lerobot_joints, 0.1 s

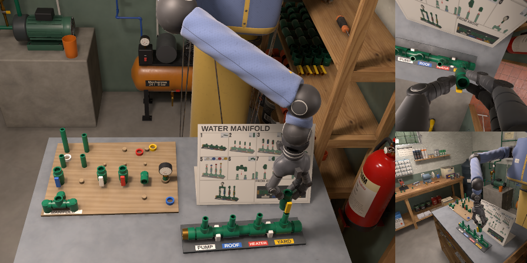R joints 91 -3 -109 63 -69 12 47, 855 213 1045, -2 9 -100, -36 93 9, 19, tips 0 -21 176, 15 20 177, -15 22 177. Torso joints 912. Base. Camera 1747 -43 2092, -73 -3 -68, -8 100 5
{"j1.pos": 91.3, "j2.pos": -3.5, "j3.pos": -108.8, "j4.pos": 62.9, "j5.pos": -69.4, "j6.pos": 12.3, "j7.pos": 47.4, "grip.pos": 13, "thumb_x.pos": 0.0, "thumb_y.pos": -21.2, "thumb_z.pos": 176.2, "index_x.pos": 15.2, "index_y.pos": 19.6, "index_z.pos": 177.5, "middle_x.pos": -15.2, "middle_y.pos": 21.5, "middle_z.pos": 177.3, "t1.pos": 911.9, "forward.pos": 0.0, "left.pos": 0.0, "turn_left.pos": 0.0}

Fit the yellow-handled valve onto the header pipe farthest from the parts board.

{"j1.pos": 90.5, "j2.pos": -6.0, "j3.pos": -109.0, "j4.pos": 59.5, "j5.pos": -69.0, "j6.pos": 12.2, "j7.pos": 46.9, "grip.pos": 3, "thumb_x.pos": 0.0, "thumb_y.pos": -14.4, "thumb_z.pos": 174.0, "index_x.pos": 15.2, "index_y.pos": 14.8, "index_z.pos": 175.6, "middle_x.pos": -15.2, "middle_y.pos": 16.3, "middle_z.pos": 175.7, "t1.pos": 911.9, "forward.pos": 0.0, "left.pos": 0.1, "turn_left.pos": 0.0}
